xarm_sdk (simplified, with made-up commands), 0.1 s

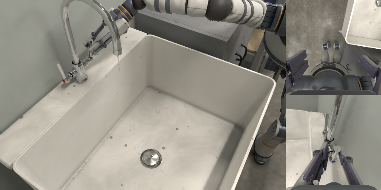R 454 -753 421, 72 -49 -49, -44 -87 23, 26. L 279 -33 525, 0 0 -100, 0 -100 0, 120. Camera 1073 -297 995, -61 -26 -75, -38 92 -1
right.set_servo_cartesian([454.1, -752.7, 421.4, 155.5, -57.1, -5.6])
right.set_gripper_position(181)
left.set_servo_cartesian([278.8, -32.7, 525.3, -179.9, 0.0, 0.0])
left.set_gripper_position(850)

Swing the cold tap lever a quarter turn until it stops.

right.set_servo_cartesian([458.9, -739.5, 417.4, 144.6, -52.0, 8.2])
right.set_gripper_position(170)
left.set_servo_cartesian([279.3, -32.3, 525.3, -180.0, 0.0, 0.0])
